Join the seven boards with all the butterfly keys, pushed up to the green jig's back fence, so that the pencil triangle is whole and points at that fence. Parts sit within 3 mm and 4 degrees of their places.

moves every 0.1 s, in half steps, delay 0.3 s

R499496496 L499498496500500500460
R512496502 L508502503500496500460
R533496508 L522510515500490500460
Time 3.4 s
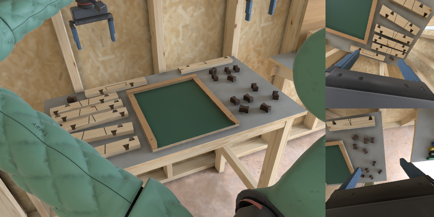C538 R592596516500600500590500545110e695559443 L436593463500600500410500456110e403555341

R566498523 L548522532500482500464
R594498534e530522488 L574534550500472500500e539504574
R598496535e530520488 L591544564500466500500e551504587
R572496523e515514494 L592544566502466500500e555508590
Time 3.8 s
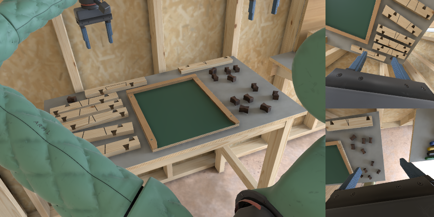C538 R595596517500600500590500545110e697560443 L439594464500600500412500452070e404555343

R537496511 L591546564502464500500e559512590
R510494499 L589548564502462500500e565516593
L590546566502462498500e570518596
L592546566500464498500e577520594
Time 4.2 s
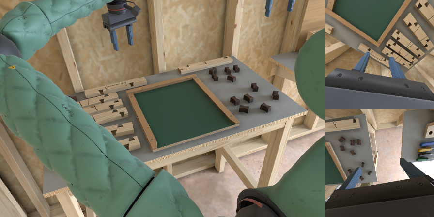C538 R615596524499600500590501545110e705565439 L459604479500600500428500431055e413554358

L595544565500464500500
L596546567502464500500
L592544566502464500500
L591546564502464500500e596536587
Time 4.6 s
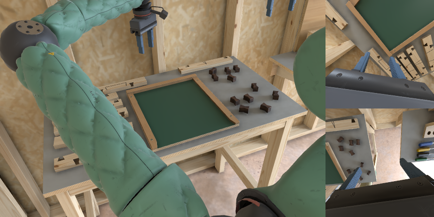C538 R615596524500600500590500545110e706565438 L479615494500600499450499413055e427556374

L592546566502464500500e604536584
L594546566502464500500e610544583
L594546566502464500500e615552579
L592546566502464500500e621560576
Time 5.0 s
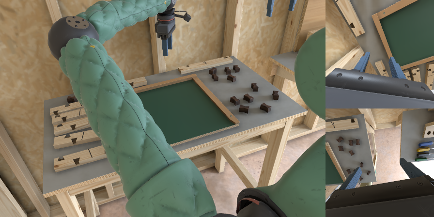C538 R616596524500600500590500545110e706565438 L500626509500600500475500403055e444560391

L592546566502464500500e630566571
L592546566502462500500e642576569
L587548562502464500500e645584561
L583552557502468500500e655594552
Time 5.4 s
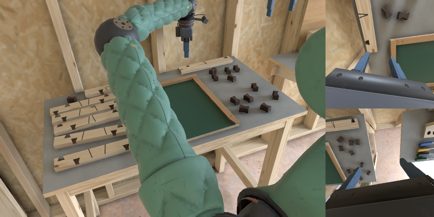C538 R616596524500600500590500545110e706565438 L518635522500600499499499400055e466567406

L563550542502476500500
L537544523502486500500
L511526507502492500500
hold
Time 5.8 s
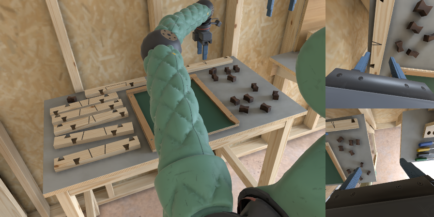C538 R616596524500600500590500545110e706565438 L540648538500600499528499404055e493581417

L497498494
hold
hold
hold
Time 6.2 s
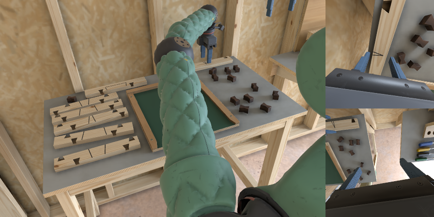C538 R615596524500600500590500545110e706565438 L543654540500600500533500406055e502587419

hold
R497492496
R497492494
hold
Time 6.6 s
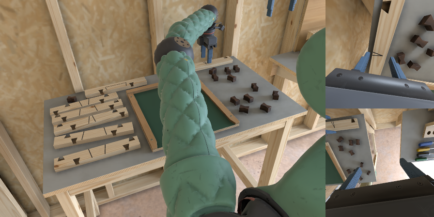C538 R616596524500600500590500544110e706565438 L543654540500600500533500406055e502587419

hold
L499500496
L497512496
L497526494
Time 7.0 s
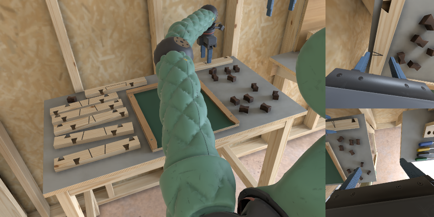C538 R615596524500600500590500545110e706565438 L543653540500600500533500406055e502587419

L497532494
L499530494500502498460
L499516494500502498460
L499504494502500500460
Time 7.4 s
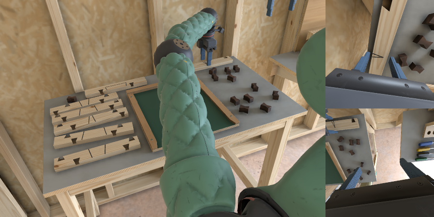C538 R615596524500600500590500545110e706565438 L543658540500600500533500406055e502589419

L499496496502500500460
L499492496500500500490
L499476494500500500490
L497456492500496500490
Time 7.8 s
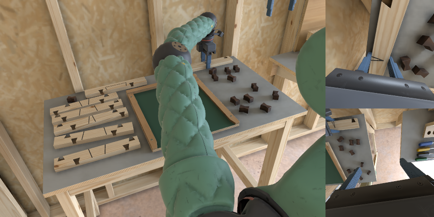C538 R615596524500600500590500545110e706565438 L543661540500600500532500405045e501591420

L485440474500474500500
L476436453500450500500
L464456435500430500500e436446478
L463482427500420500500
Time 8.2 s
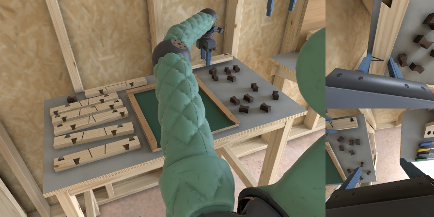C538 R615596524500600500590500545110e706565438 L543656540500600500535500406045e500589419

L461496424500416500500
L463498425498418500500
L461496424498416500500
L462496422500414500500e460454469
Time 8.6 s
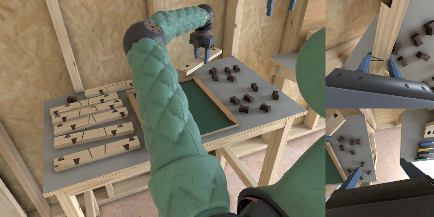C538 R615595524500600500590500545110e706565438 L535649526500600501578501437045e483573413

L459496428500416500500e470456470
L458494434498416500500e473464472
L455496442498416500500e479466475
L452498448500416500500e485466476
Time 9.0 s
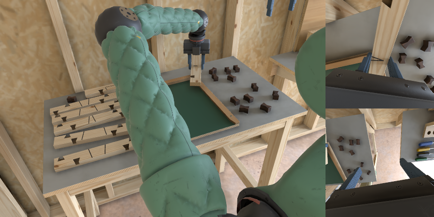C538 R615596524500600500590500545110e706565438 L528649512500600501599500487045e468560404

L449496455500418500500e489470478
L447496459500416500500e476488481
L448494465500418500500e466504484
L446496467500418500500e455520486
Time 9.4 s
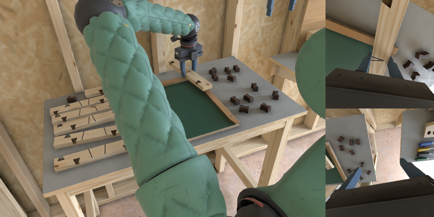C538 R615596524500600500590500545110e706565438 L517649499500600500583500555045e462548395

L446496467498416498500e452522484
L444498469500416498500e456520484
L447496469500418500500e464514485
L449498469500422500500e464518485
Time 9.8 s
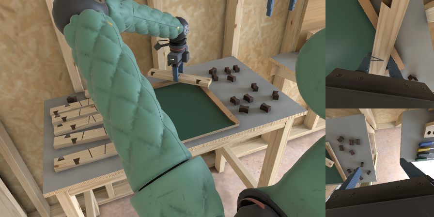C538 R615596524500600500590500545110e706565438 L506649492500600500535500594045e453544388

L463506477500442500500e478518495
L476512485498462500500e493516505
L491508493498482500500e504514513
L497500496e506514515
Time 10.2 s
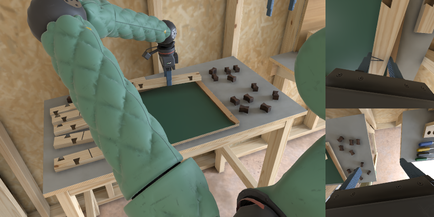C538 R615596524500600500590500545110e706565438 L495649486501600500477500597045e443544381

Le504514513
hold
hold
hold
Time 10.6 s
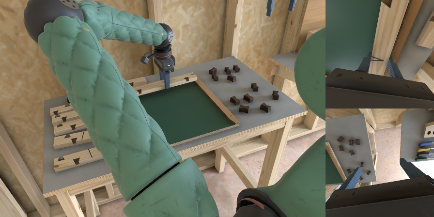C538 R615596524500600500590500545110e706565438 L493652485501600499466501594045e441544380

hold
L501494496
hold
L499494496502500500500
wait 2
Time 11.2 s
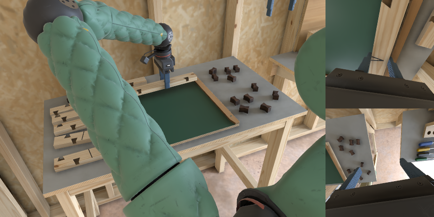C538 R615596524500600500590500545110e706565438 L493651485501600499466501594045e441544380

L498506498499500504500
L496516499497500506500
L498522498497500506500
L498520498499500504500
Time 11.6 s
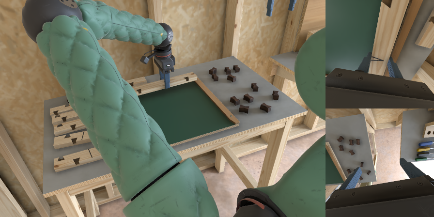C538 R615596524500600500590500545110e706565438 L493651484501600500466500594045e441543379

L504512499
L506502499
L506502499501500496500
L502506498503500494500
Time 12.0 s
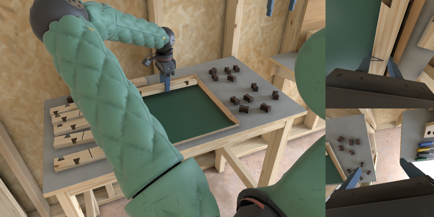C538 R615596524500600500590500545110e706565438 L492655485497600498466500594045e443545382

L500506498503500494500
hold
hold
hold
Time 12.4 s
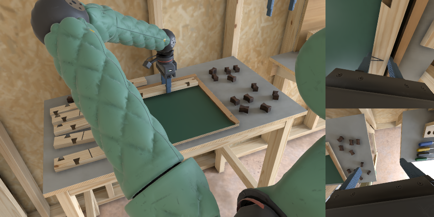C538 R615596524500600500590500545110e706565438 L494658485499600499466500594045e443546382

L498496498500500500510
L498494498500500500505
hold
L498490498
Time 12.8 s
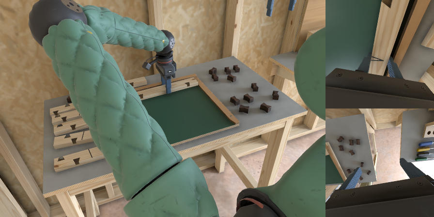C538 R615596524500600500590500545110e706565438 L494658485500600500466500594045e442547382

L498476498
L493460493
L459462471
L420474445500500500506
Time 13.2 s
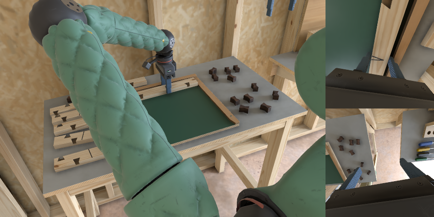C538 R615596524500600500590500545110e706565438 L493657485500600500466500594050e442546382

L394486432
L392494430
L392498430
L390496429
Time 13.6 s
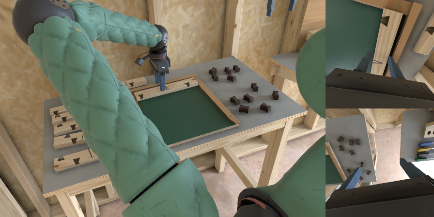C538 R615596524500600500590500545110e706565438 L485651480500600500466500594051e435542374

L394496430e444510432
L392498428e446512431
L392496430e448516431
L388498427e443528426
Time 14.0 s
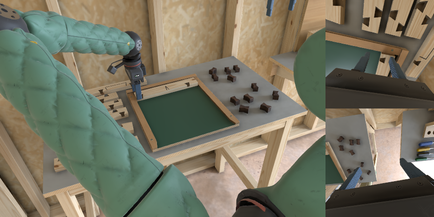C538 R615596524500600500590500545110e706565438 L461650465500600500466500594056e420542356

L395498434e429562422
L403500437e419598423
L427510452e435598443
L457520472e461576477
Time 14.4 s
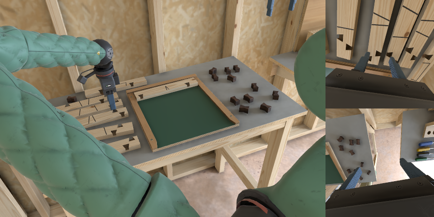C538 R615596524500600500590500545110e706565438 L438650450500600500466500594056e407544337

L483516488e484540500
Le497516510
hold
hold
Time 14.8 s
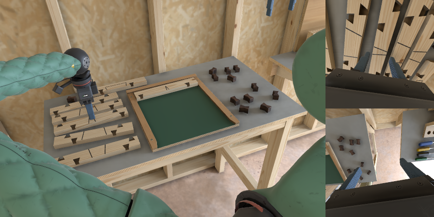C538 R615595524500600500590500545110e706565438 L422653441500600500466500594056e393562322

L498512498e494528515
L498528498e488546515
L498536498e490544517
L498530498500500500460e498524518
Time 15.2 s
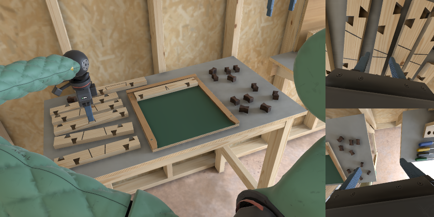C538 R615596524500600500590500545110e706566438 L421653440500600500466500594056e392563321

L501518496500500500460e500516516
L502504498502500500460e502508514
L500500498502500500490
L498496498500500500490
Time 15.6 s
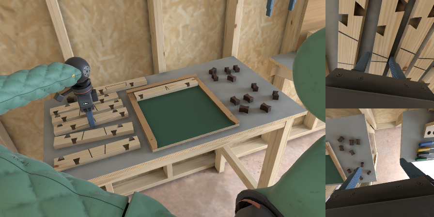C538 R615596524500600500590500545110e706565438 L421660440500600500466500594050e390570322

L498478498500500500490
R498496498 L504458501
L531440510
L564436522
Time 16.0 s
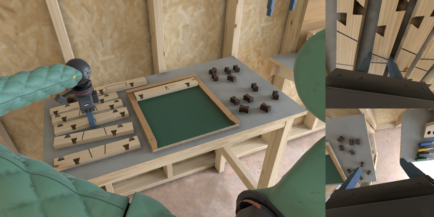C538 R615596524500600500590500545110e706565438 L421661440500600500466500594045e390570322

L594456536e533472571
L612484542e539478588
L619496547e544484596
L619498547e548488597
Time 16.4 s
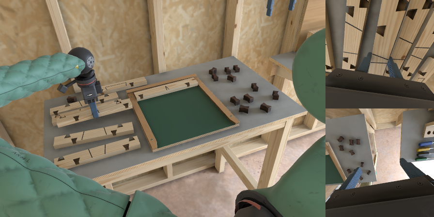C538 R615595524500600500590500545110e706565438 L428650443500600500466500594045e392566325

L621498546e554492600
L617496543e556494596
L621496546e562496599
L617498545e566500597
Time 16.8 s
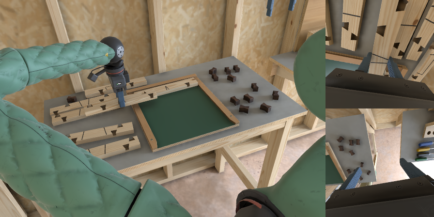C538 R615596524500600500590500545110e706565438 L453649453499600500466500594045e401560342

L617498545e570502596
L608498542e568504585
L581506530
L544514516
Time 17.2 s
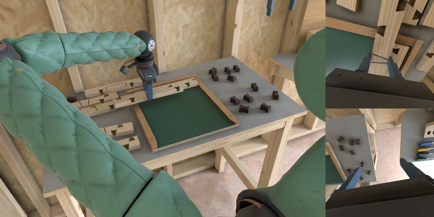C538 R615596524500600500590500545110e706565438 L479649463499600500466500594045e414557361

L516510504
hold
hold
hold
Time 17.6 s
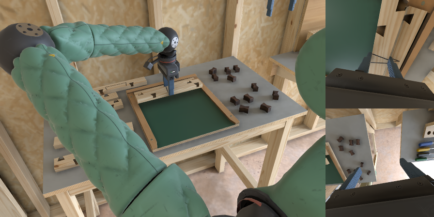C538 R615596524500600500590500545110e706565438 L497651471499600500466500594045e424557373

L500504498500498502500
L498514498497498506500
L498518498497500506500
L498516498499500504500
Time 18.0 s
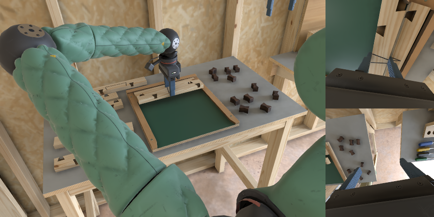C538 R615595524500600500590500545110e706565438 L498651471500600500466500594045e425557374

L502510500500500502500
L506502503
L503502506502500496500
L499506508503500492500
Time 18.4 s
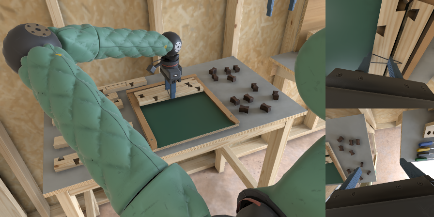C538 R615596524500600500590500545110e706565438 L498655471496600499465500594045e427558376

L496506512
L496502512
L497498508
hold
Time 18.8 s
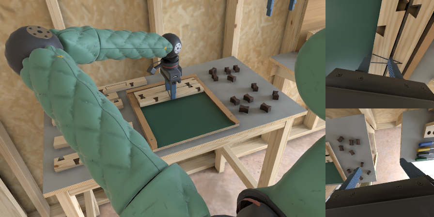C538 R615596524500600500590500545110e706565438 L498657473499600499465500594045e426560377

hold
hold
L502496498502500500510
L502494498502500500505
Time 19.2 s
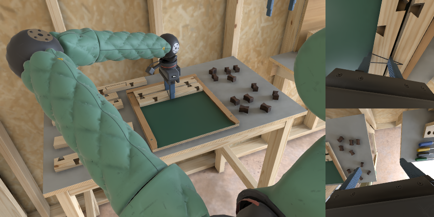C538 R615596524500600500590500545110e706565438 L497658474500600499466500594045e426562377

hold
L500490498
L498474498
L490460497
L450464494
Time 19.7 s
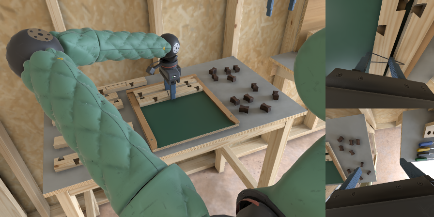C538 R615596524500600500590500545110e706565438 L498657475499600500466500594049e426561377

L408476492500498500505
L382488493
L376494492e458520462
L374498492e460522463
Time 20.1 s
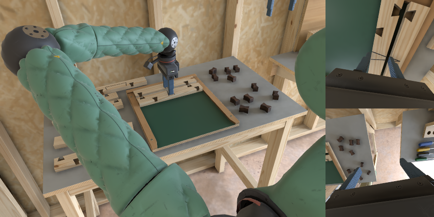C538 R615596524500600500590500545110e706565438 L494652474499600500466500594050e424559374

L376496492500500500500e464524467
L374496492e466524467
L372496492
L372498490500498500500
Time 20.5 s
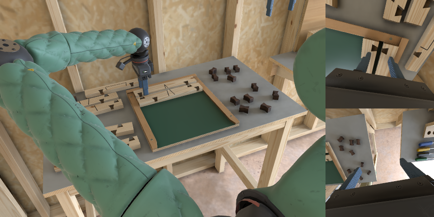C538 R615596524500600500590500545110e706565438 L467650474500600500465500594050e413562363

L376500490
L374498492
L388500494
L420508494
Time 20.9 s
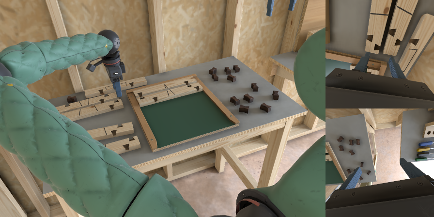C538 R615596524500600500590500545110e706565438 L440650473500600500464500593055e405565353

L456518494
L482514496
hold
hold
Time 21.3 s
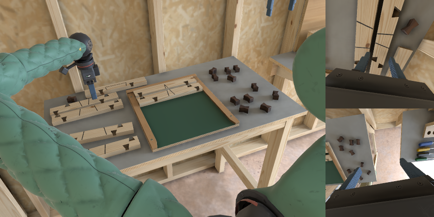C538 R615596524500600500590500545110e706565438 L417651472500600500464500593055e400570348

L500498498
L498502498
L498506498e508508519
L500508498e508508519
